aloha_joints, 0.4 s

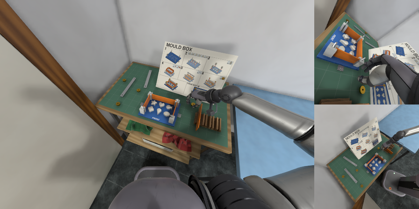R joints 132 79 43 120 -81 -39 -6, 457 -189 886, 5 9 -99, 75 65 10, 18, tips 12 24 105, 20 55 106, 6 55 105, -8 34 55. Torso joints 687. Base. Head 0 54. Camera 123 -2 1350, 58 0 -81, 0 -100 0
[2.303, 1.385, 0.752, 2.100, -1.411, -0.685, -0.098, 0.23, 0.012, 0.024, 0.105, 0.020, 0.055, 0.106, 0.006, 0.055, 0.105, -0.008, 0.034, 0.055, 0.687, 0.000, 0.000, 0.000, -0.001, 0.949]

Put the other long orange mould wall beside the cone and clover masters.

[2.278, 1.505, 0.785, 1.950, -0.978, -0.920, -0.872, 0.22, 0.012, 0.023, 0.105, 0.020, 0.055, 0.106, 0.006, 0.055, 0.105, -0.008, 0.034, 0.055, 0.687, 0.000, 0.000, -0.001, -0.001, 0.949]
